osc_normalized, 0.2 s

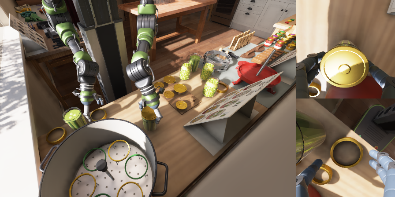R 243 -283 59, 0 0 -100, -64 77 0, 101, tips 0 -60 146, 12 58 147, -12 59 147. L 481 -89 104, 0 0 -100, 100 4 0, 80, tips 0 48 145, 12 -49 147, -12 -49 147. Base. Camera 787 -332 641, -54 41 -73, 62 79 -2

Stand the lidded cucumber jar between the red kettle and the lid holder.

[0.000, 0.000, 0.000, 0.000, 0.000, 0.000, -0.60, 0.000, 0.000, 0.000, 0.000, 0.000, 0.000, 0.000, 0.000, 0.000, -0.004, 0.001, 0.118, 0.000, 0.000, 0.000, -0.34, 0.000, 0.023, 0.000, 0.000, -0.017, 0.003, 0.000, -0.017, 0.003, 0.000, 0.000, 0.000]
